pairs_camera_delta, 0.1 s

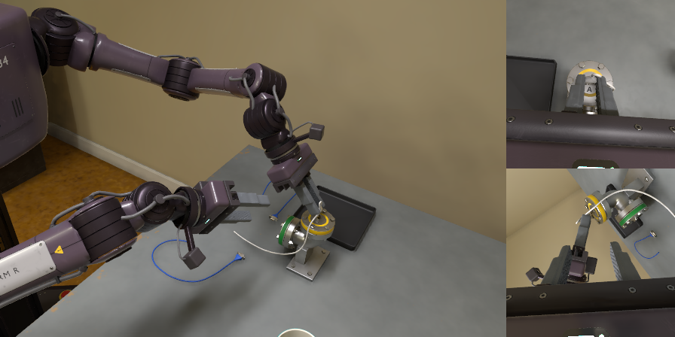R 1 75 777, 78 7 62, -55 53 64, 50. L 129 77 867, 51 84 20, -51 48 -71, 14. Camera 722, 7 -81 -58

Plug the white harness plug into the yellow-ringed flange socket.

R: position x=+0 y=+1 z=+0 rotation rx=+0.0 ry=+0.0 rz=+0.1 | L: position x=+0 y=+3 z=+2 rotation rx=+0.0 ry=+0.0 rz=+0.0 grip=-14
